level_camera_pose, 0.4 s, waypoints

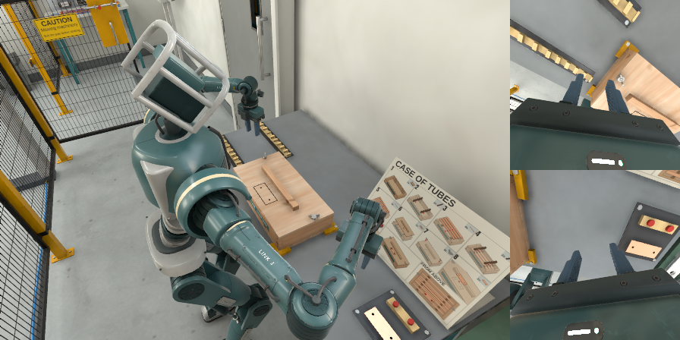R 223 812 511, -1 100 0, 79 1 -61, 53. L -70 749 1114, 0 100 2, 71 1 -70, 42. Base. Camera 941, -5 66 75, 100 8 0
R556703378499600500579501439053 L483687528500600502571501430042 B500500500

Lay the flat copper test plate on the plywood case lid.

R563708363499600499598501480053
